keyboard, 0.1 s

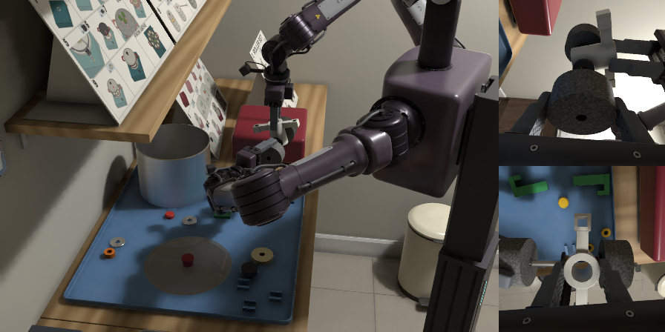R 75 772 1484, 0 100 0, 18 0 98, 41. L 62 823 1388, 62 -1 78, 0 -100 -1, 72. Base. Camera 1008, 0 52 85, 100 -1 0

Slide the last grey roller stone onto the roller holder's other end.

R> x10 L> d1 w4 x10
